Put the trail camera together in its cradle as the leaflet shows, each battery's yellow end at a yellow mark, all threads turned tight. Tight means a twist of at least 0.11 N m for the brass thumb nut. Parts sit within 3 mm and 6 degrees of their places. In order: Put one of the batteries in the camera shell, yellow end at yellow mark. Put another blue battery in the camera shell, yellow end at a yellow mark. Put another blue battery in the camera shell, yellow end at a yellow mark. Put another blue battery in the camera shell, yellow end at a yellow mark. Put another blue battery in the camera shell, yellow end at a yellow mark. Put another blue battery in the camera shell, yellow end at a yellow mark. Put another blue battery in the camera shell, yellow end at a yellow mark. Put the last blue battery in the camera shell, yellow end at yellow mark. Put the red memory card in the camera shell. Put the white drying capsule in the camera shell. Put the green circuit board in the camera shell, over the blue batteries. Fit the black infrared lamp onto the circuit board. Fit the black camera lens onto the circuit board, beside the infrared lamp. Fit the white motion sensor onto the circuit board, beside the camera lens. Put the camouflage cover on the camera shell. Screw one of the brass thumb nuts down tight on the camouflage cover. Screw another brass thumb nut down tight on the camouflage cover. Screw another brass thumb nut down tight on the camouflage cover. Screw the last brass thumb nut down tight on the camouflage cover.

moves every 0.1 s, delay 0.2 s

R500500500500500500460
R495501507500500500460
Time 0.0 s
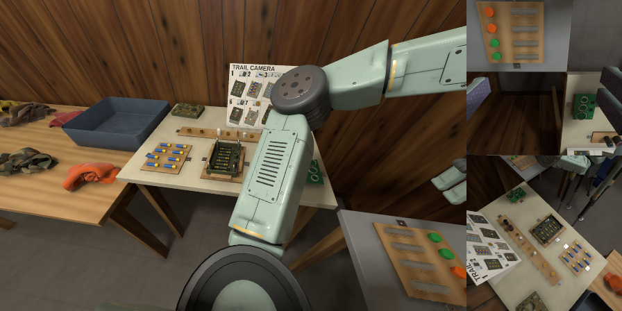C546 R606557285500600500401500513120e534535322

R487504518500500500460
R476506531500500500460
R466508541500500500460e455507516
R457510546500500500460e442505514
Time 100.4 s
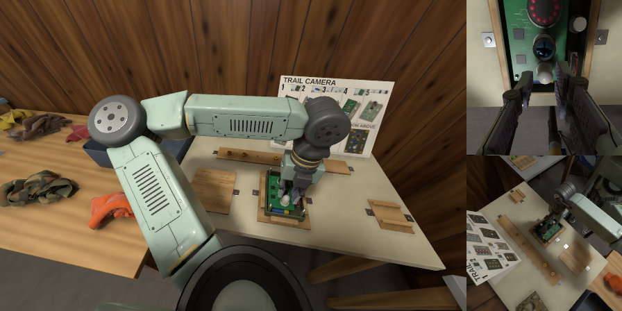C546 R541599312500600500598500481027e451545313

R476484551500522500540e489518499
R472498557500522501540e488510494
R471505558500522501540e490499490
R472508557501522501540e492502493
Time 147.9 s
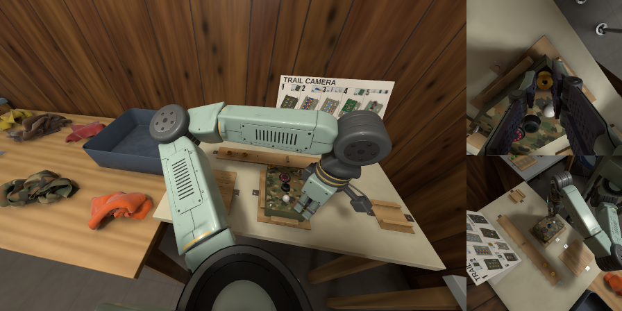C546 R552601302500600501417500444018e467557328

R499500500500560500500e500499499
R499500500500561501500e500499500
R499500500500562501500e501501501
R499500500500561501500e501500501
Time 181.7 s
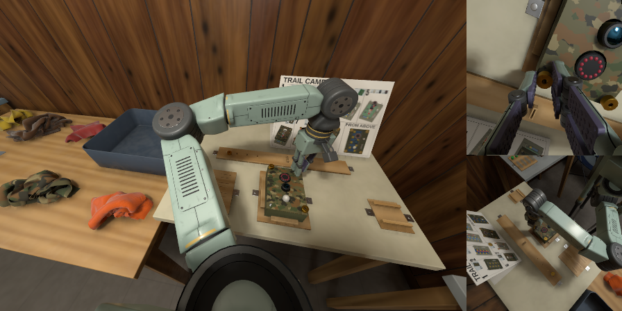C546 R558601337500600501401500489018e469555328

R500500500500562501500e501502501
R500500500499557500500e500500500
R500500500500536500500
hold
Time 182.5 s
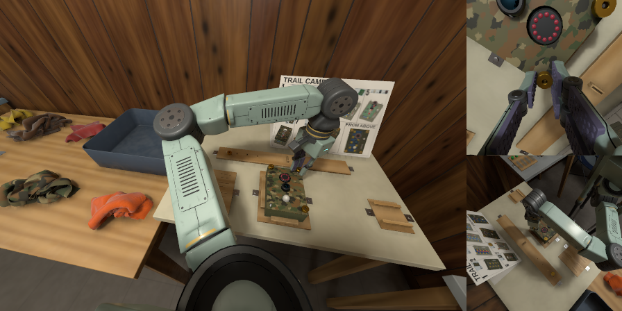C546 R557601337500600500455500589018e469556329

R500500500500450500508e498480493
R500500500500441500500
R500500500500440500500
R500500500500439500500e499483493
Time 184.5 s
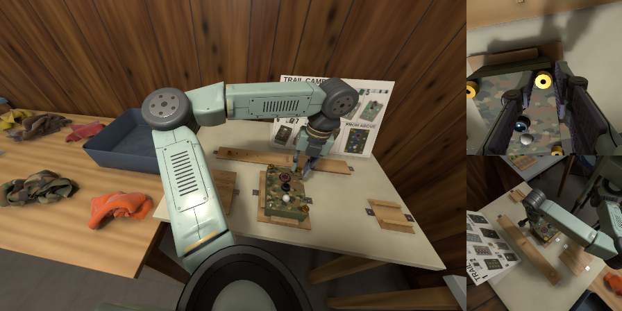C546 R558601336500600500598500480026e468546325

R500500500500439500500e500498499
R500500500500439500500e500500500
R500500500500443500488
R500500500500464500500e500493497
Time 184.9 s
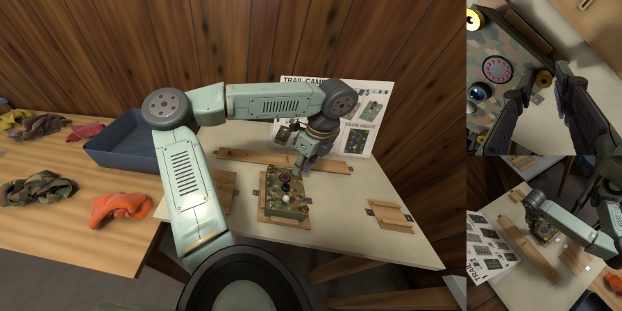C546 R558601336500600500577500564026e468546325

R500500500500491500500
R500500500500524500500
R500500500500548500500
R500500500500560500500
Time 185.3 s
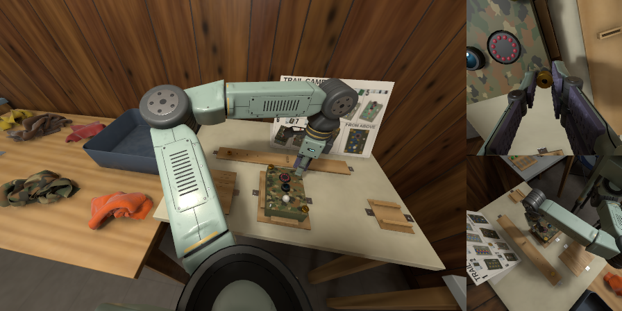C546 R557601336500600500548500587018e468544324

R500500500500561500494e502524509
R500500500500561500500
R501500500500562500500e501508503
R500500500500562500500
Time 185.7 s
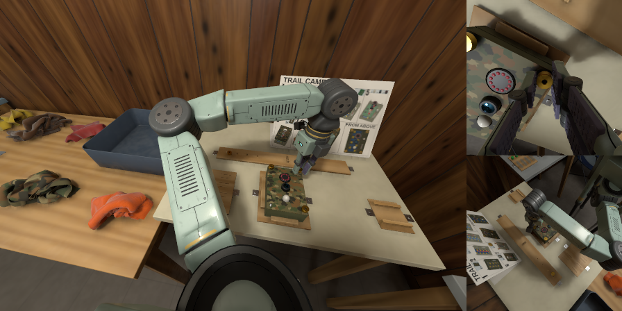C546 R557601336500600500598500521018e469552327

R500500500500560500500e500501500
R500500500500561500500e500500500
R500500500500561500500e500500500
R500500500500562500500e500500500
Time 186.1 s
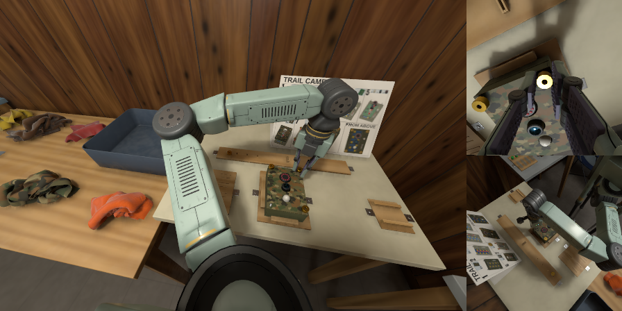C546 R558601336500600500577500436018e469555328

R500500500500561500500
R500500500500561501500e500499500
R500500499500560501500e501498500
R500500499500560500500e499494498
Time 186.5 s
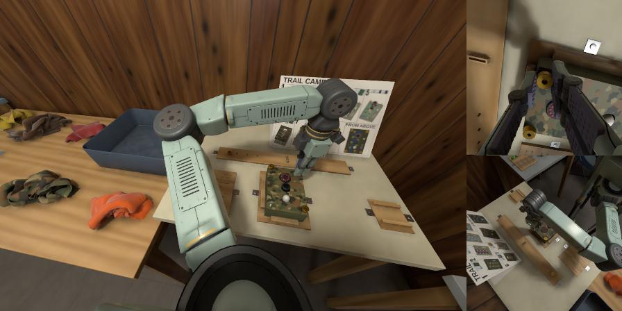C546 R558601337500600500497500400018e469557329

R500500499499561500500
R500500499499562501500e499497499
R500500499500560501500e501499500
R500500499500562500500e500500500
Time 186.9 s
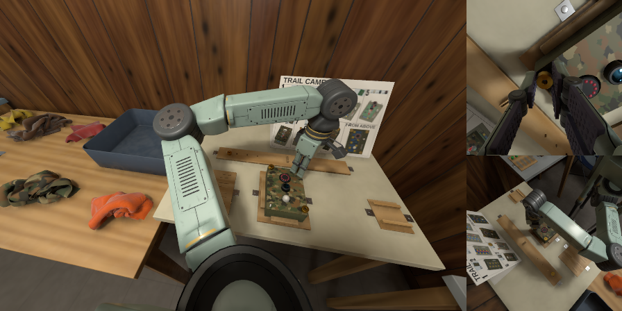C546 R558602337500600500421500439018e469556328

R500500500499562500500e500500500
R500500500499562501500e501502501
R500500500500561500500e501500500
R500500500500561500500
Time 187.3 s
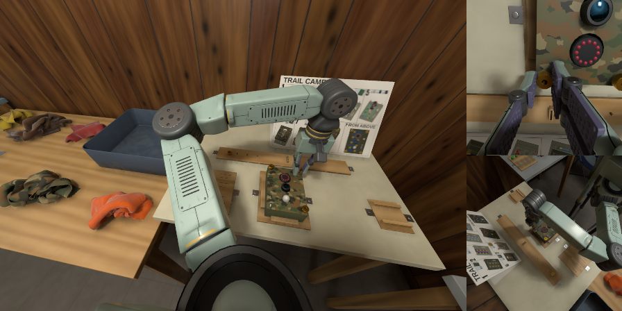C546 R558601337500600500403500524018e469556328

R500500500500556500500e502512504
R500500500500537500500
R500500500500513500500
hold
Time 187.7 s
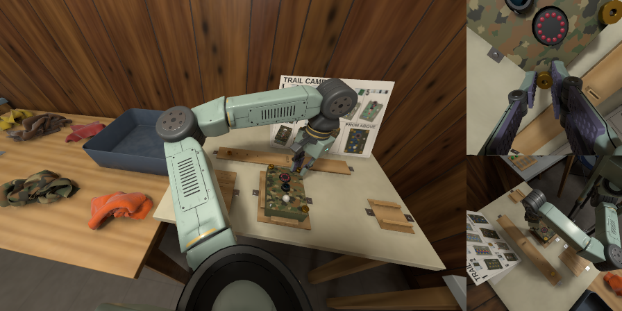C546 R558601336500600500453500588018e469559329

hold
R500500500500475500510
R500500500500450500508
R500499500501440500500
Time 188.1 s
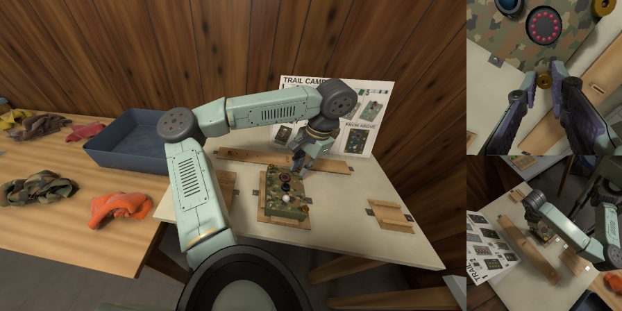C546 R558601337500600500454500589018e470559330

R500499500501440500500
R500500500500440500500e497476491
R500500500500438499500
R500500500500439499500e499491496
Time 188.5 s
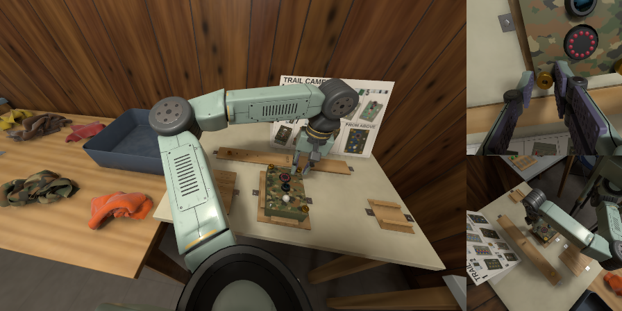C546 R558601337499600501402499522026e469552327

R500500500500438499500e499497498
R500500500500438500500e500502501
R499499500500438500500e500500500
R500500500500439500500e500503501
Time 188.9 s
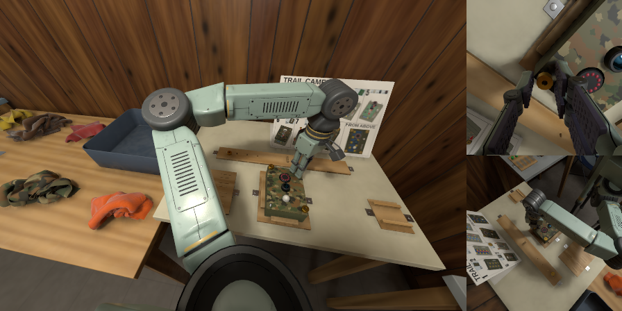C546 R558601337500600501422500437026e468546325

R500500500500438500500e500498499
R500500500500440499500e500501500
R500500500500439499500e499499499
R500500500500439500500e500500500
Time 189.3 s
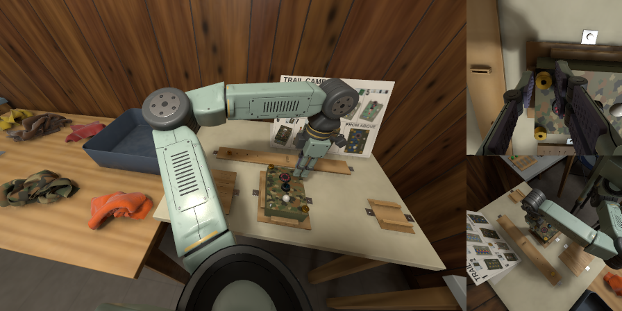C546 R558601336499600500501500400026e468546325

R500500500500439500500e501504502
R500500500500438500500e500502501
R500500500500439500500e500500500
R500500500500439500500e500497499
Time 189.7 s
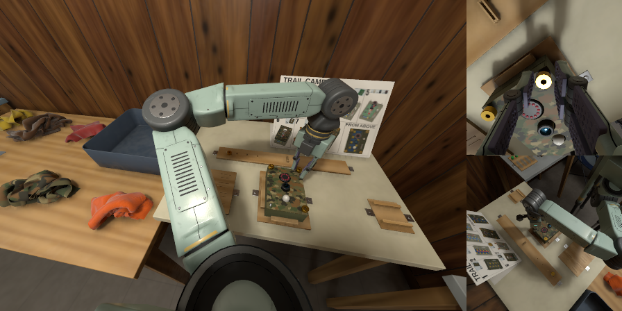C546 R558601336500600500579500438026e468547325

R500500500500439500500e500500500
R500500500500439500500e500498499
R500500500500439500500e501503501
R500500500500440500500e499498499
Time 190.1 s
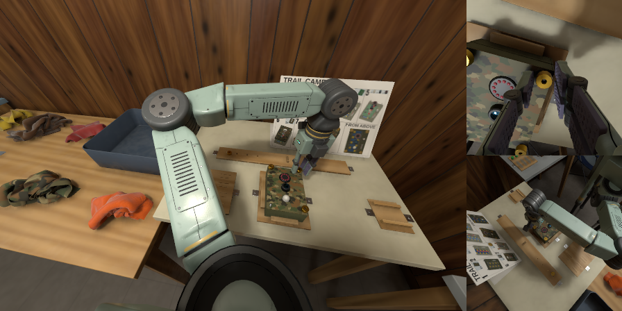C546 R558601337500600500597500523026e468546325

R500500500500443500488
R500500500500465500500
R500500500500492500500
R500500500500524500500e500513506
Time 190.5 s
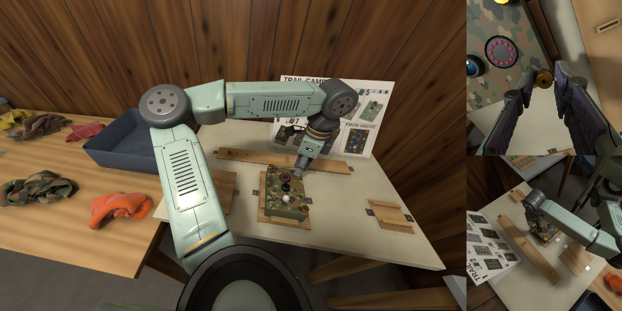C546 R558601337500600500549500587024e468544324

R500500500500548500500
R500500500500560500500
R500500500500561500494
R500500500500562500500e503525509
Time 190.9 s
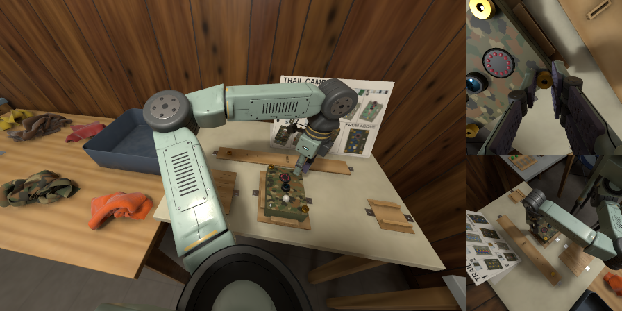C546 R557602336500600500580500560018e468547325

R500500500500561500500e503514505
R500500500500562500500e501503501
R500500500500562500500e502502501
R500500500500561500500e500500500
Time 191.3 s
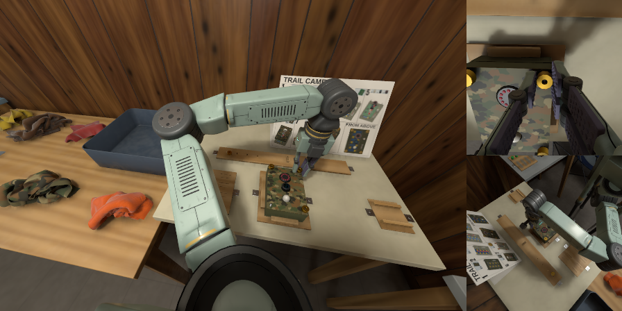C546 R557601336500600500597500475018e469556328

R500500500500561500500
R500500500500561500500e500497499
R500500499500561500500
R500500499500561500500e500497499
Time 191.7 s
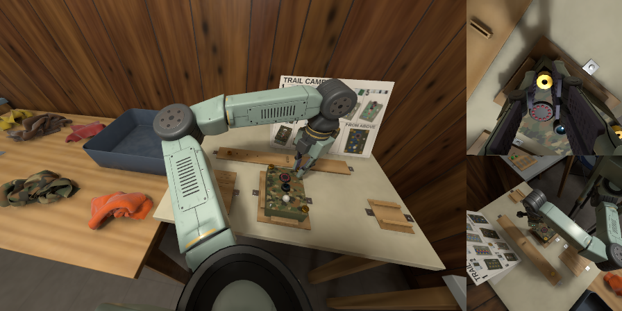C546 R557602337500600500540500408018e469557329

R500500499500562501500e501499500
R500500499500562501500e501495499
R500500499500561500500e501500500
R500500499499562500500e500500500
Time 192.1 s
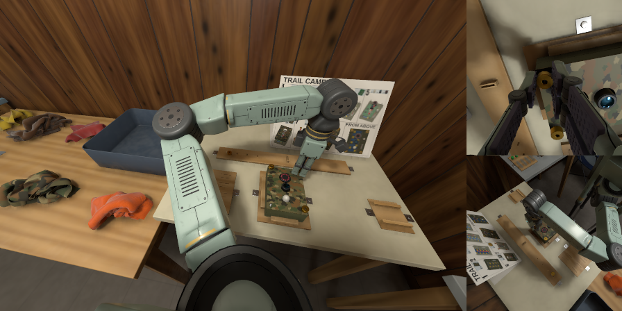C546 R557601337500600501454501411018e469556328

R500500499499562501500e500499500
R500500499500561501500
R500500499500561500500e500500500
R500499500499561500500
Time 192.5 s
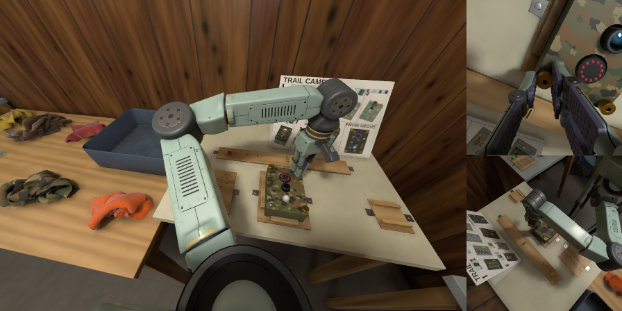C546 R558602337500600501402500482018e469555328

R500499500500561501500e500496499
R500500500500561501500e501499500
R500499500500558500500
R500499500500537500500
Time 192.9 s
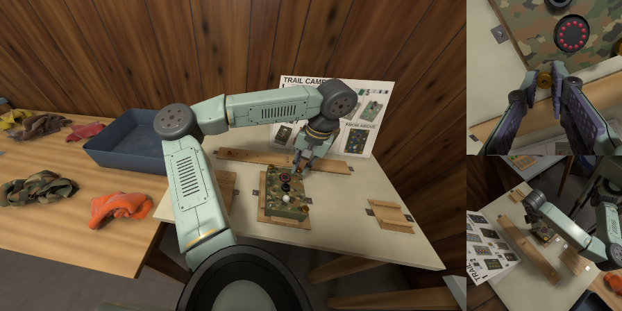C546 R558602336500600500424500565018e469556328

R500499500500514500500
hold
hold
hold
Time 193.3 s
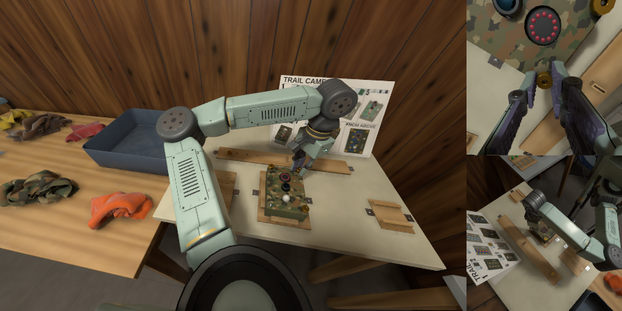C546 R558601337500600500459500591018e469559329

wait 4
R500498500500475500510
R500498500500450500508
R499498500500439500500
R499500500500438500500e497475491
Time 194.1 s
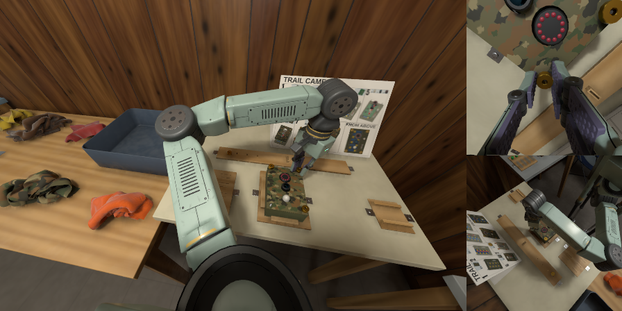C546 R558601336500600500439500579021e469558329

R500501500500440500500
R500500499500438500500e499480492
R500500500500438500500e499492496
R500500500500440499500e498503500
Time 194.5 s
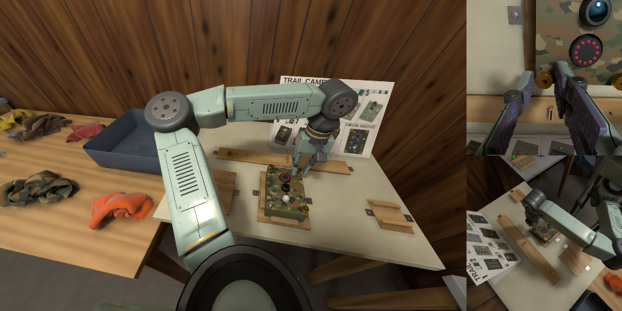C546 R558602336499600500400499501026e468548326

R500500500501438500500e499503501
R500500500500439500500e500502501
R500499500500439500500e500498499
R500500500500440500500e500500500
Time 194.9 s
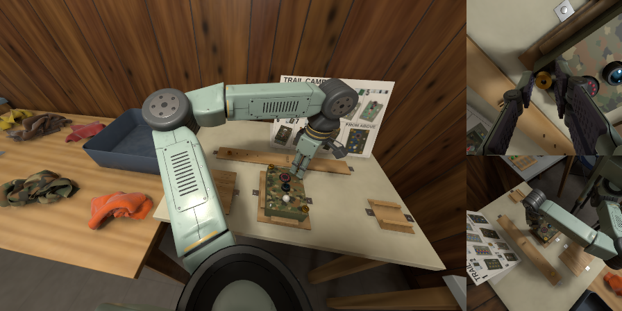C546 R557601336499600500437500422026e468546325

R500500500500439500500e500498499
R500500500500439500500e500503501
R500500500501438500500e499498499
R500500500501439500500e500502501
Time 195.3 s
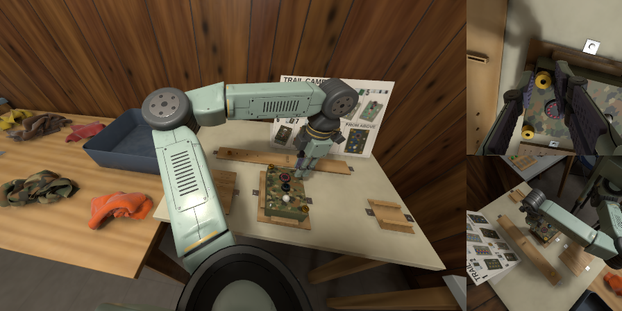C546 R558601336500600500521500402026e468546325

R500500500500440500500e500497499
R500500500500440499500e500501500
R500500500500438500500e500499500
R500500500500439500500e500504502
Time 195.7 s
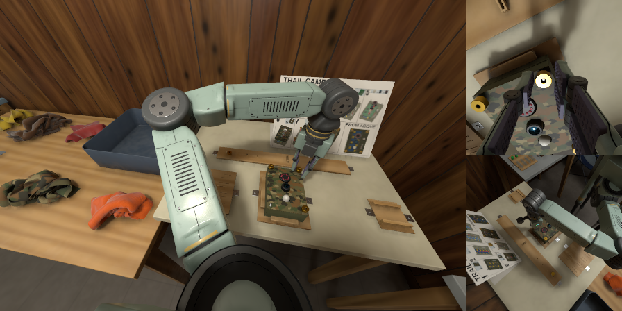C546 R558601336500600500589500455026e468546325

R500500500500439500500e500498499
R500500500500438500500e500501500
R500500500500439500500e500493497
R500500500500442500488
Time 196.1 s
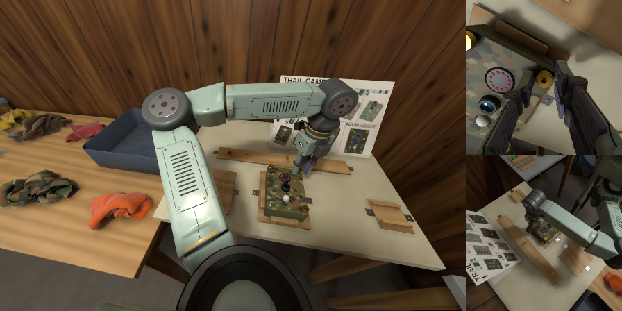C546 R557601336500600500591500542026e468546325

R500500500500465500500
R500499500500492500500
R500500501500524500500e499513506
R500500500500548500500
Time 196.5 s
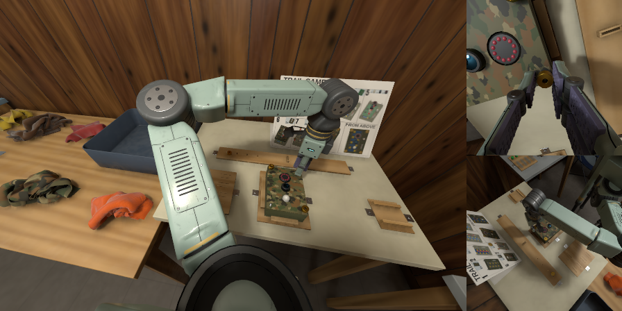C545 R558601337500600500547500588019e468542323

R500500500500559500500
R500500500500561500494
R500500500500561500500e502525509
R500500500500562500500
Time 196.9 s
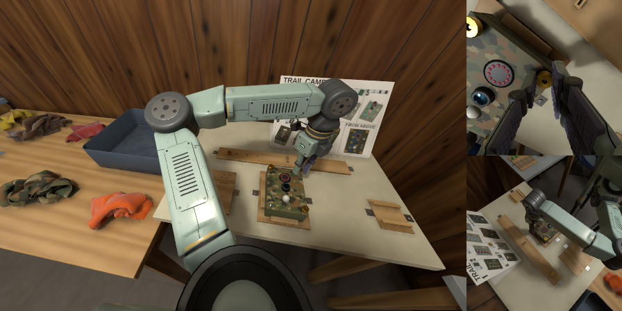C546 R557601337500600500592500539018e468548326

R501500500500562500500e500506502
R500500499500560500500
R500500499500562500500e501500500
R500500500499561500500e500501500
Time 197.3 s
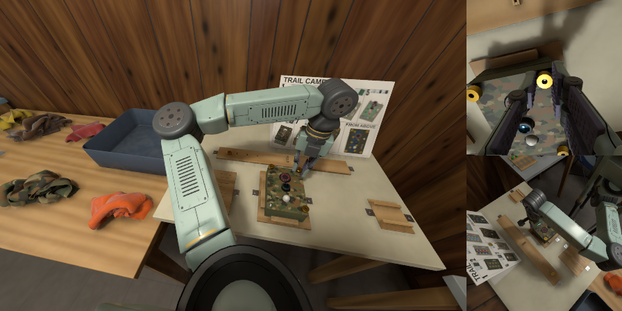C546 R558601337500600501588501452018e469556328

R500500499499561501500e500495499
R500500499500561500500e500500500
R500500499500561500500e500500500
R500500499500561500500e500501500
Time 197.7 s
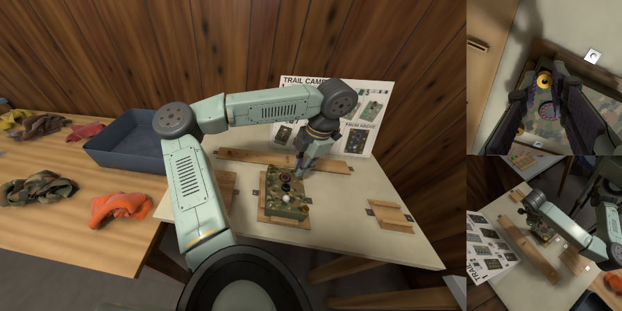C546 R558601337500600500517501401018e469556328

R500500499500561501500e501502501
R500500499500561501500e500499500
R499500499499562501500
R499500499499561501500e500497499
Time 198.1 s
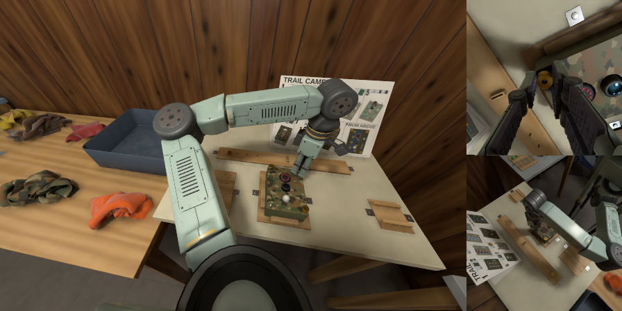C546 R558601337500600501434501425018e469556328

R500500499499560500500e500498499
R500500499500560500500e499495498
R500500500500561501500e501501501
R500500500500561501500e500499500
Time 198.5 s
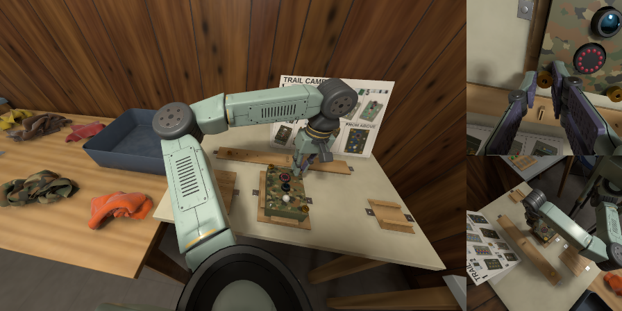C546 R558601337500600500400500505018e469556328

R500500500500561500500e500500500
R500500500500556500500
R500500500500537500500
R500500500500513500500
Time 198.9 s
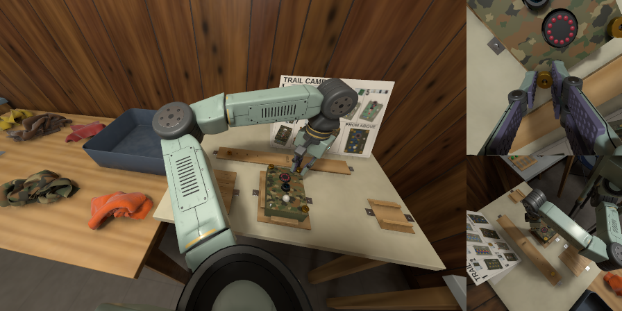C546 R558601337500600500442500581018e469556328

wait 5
R500501500
hold
hold
R500501500500475500510
R500501500500450500508
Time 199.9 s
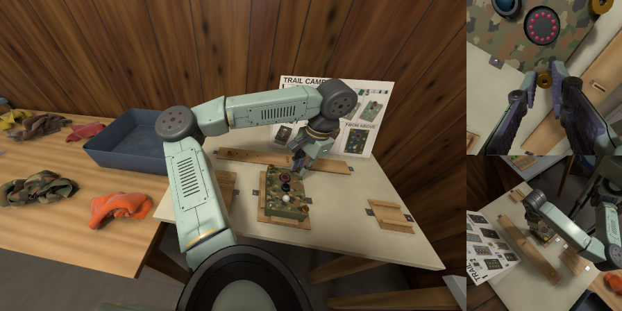C546 R558601337500600500460500592018e469558329

R500501500500440500500
R500500500500439500500e498475491
R500500500500438500500
R500499500500438500500e499486494
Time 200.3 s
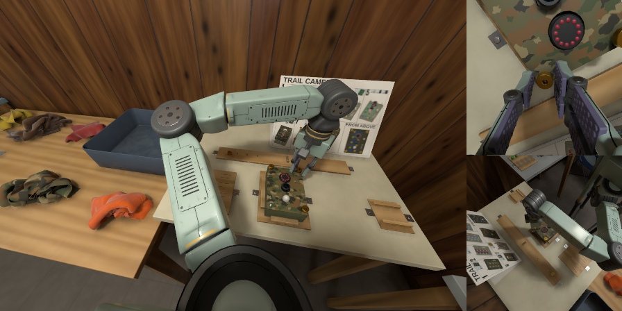C546 R558602336500600500417500556026e469553327

R500499500500439499500e499495497
R500500500500439499500e499504501
R500500500500438500500e500499500
R500500500500439500500e500502501
